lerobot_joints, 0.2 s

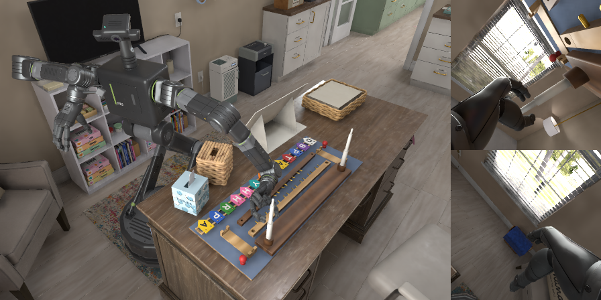R joints 120 7 -86 97 -99 94 -91, 429 77 1148, 0 0 -100, 100 0 0, 96, tips 15 -12 123, 21 106 124, 4 106 125, -13 107 122, -28 104 102. L joints 114 65 136 73 128 97 -55, 307 780 946, 68 73 1, -73 68 -1, 36, tips 15 -21 124, 24 -72 125, 7 -72 125, -10 -41 63, -22 -40 57. Torso joints 281. Base. Camera 1047 972 1838, -70 -34 -62, -43 90 -1
{"right_j1.pos": 120.0, "right_j2.pos": 7.0, "right_j3.pos": -86.3, "right_j4.pos": 96.8, "right_j5.pos": -99.2, "right_j6.pos": 93.7, "right_j7.pos": -91.0, "right_grip.pos": 100, "right_thumb_x.pos": 14.9, "right_thumb_y.pos": -12.0, "right_thumb_z.pos": 123.1, "right_index_x.pos": 21.1, "right_index_y.pos": 105.6, "right_index_z.pos": 124.2, "right_middle_x.pos": 3.9, "right_middle_y.pos": 106.3, "right_middle_z.pos": 125.3, "right_ring_x.pos": -12.6, "right_ring_y.pos": 106.7, "right_ring_z.pos": 121.6, "right_little_x.pos": -28.2, "right_little_y.pos": 104.3, "right_little_z.pos": 102.2, "left_j1.pos": 113.7, "left_j2.pos": 64.9, "left_j3.pos": 136.0, "left_j4.pos": 72.9, "left_j5.pos": 127.9, "left_j6.pos": 96.8, "left_j7.pos": -54.8, "left_grip.pos": 37, "left_thumb_x.pos": 14.6, "left_thumb_y.pos": -21.2, "left_thumb_z.pos": 124.4, "left_index_x.pos": 24.1, "left_index_y.pos": -71.8, "left_index_z.pos": 125.1, "left_middle_x.pos": 6.6, "left_middle_y.pos": -72.1, "left_middle_z.pos": 125.3, "left_ring_x.pos": -10.0, "left_ring_y.pos": -40.9, "left_ring_z.pos": 63.4, "left_little_x.pos": -21.5, "left_little_y.pos": -39.8, "left_little_z.pos": 57.2, "t1.pos": 280.7, "forward.pos": 0.0, "left.pos": 0.0, "turn_left.pos": 0.0}

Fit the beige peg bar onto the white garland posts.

{"right_j1.pos": 120.2, "right_j2.pos": 7.1, "right_j3.pos": -86.1, "right_j4.pos": 96.8, "right_j5.pos": -99.1, "right_j6.pos": 93.8, "right_j7.pos": -91.0, "right_grip.pos": 100, "right_thumb_x.pos": 14.9, "right_thumb_y.pos": -12.0, "right_thumb_z.pos": 123.1, "right_index_x.pos": 21.1, "right_index_y.pos": 105.6, "right_index_z.pos": 124.3, "right_middle_x.pos": 3.9, "right_middle_y.pos": 106.3, "right_middle_z.pos": 125.3, "right_ring_x.pos": -12.6, "right_ring_y.pos": 106.7, "right_ring_z.pos": 121.6, "right_little_x.pos": -28.2, "right_little_y.pos": 104.3, "right_little_z.pos": 102.2, "left_j1.pos": 119.3, "left_j2.pos": 64.2, "left_j3.pos": 130.3, "left_j4.pos": 80.8, "left_j5.pos": 127.0, "left_j6.pos": 100.3, "left_j7.pos": -57.5, "left_grip.pos": 37, "left_thumb_x.pos": 14.6, "left_thumb_y.pos": -20.9, "left_thumb_z.pos": 124.3, "left_index_x.pos": 24.0, "left_index_y.pos": -71.9, "left_index_z.pos": 125.1, "left_middle_x.pos": 6.6, "left_middle_y.pos": -72.2, "left_middle_z.pos": 125.3, "left_ring_x.pos": -10.0, "left_ring_y.pos": -40.9, "left_ring_z.pos": 65.4, "left_little_x.pos": -21.6, "left_little_y.pos": -39.9, "left_little_z.pos": 58.7, "t1.pos": 279.2, "forward.pos": -0.1, "left.pos": 0.0, "turn_left.pos": 0.0}
